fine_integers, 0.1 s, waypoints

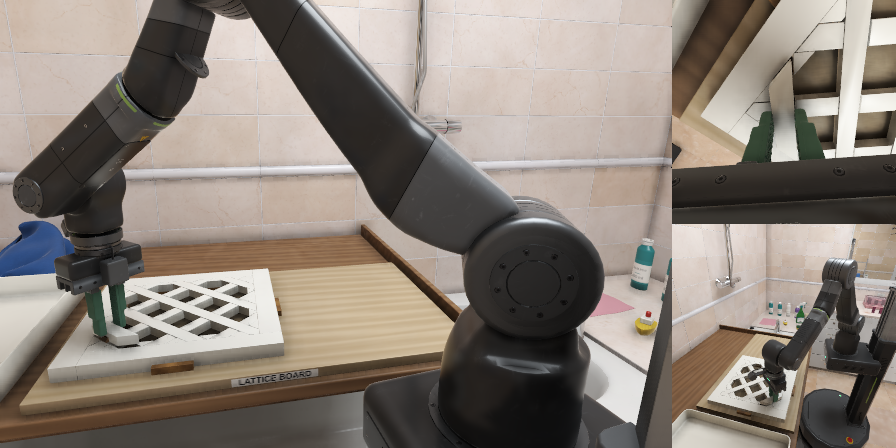R 432 451 872, 0 0 -100, 64 -77 0, 21. Base. Camera -267 312 1201, 92 -31 -26, -32 -95 1
43203,45084,87235,-29549,-10638,-10,2079,0,0,0

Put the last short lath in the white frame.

43203,45084,86835,-29550,-10638,-7,9,54,41,-2
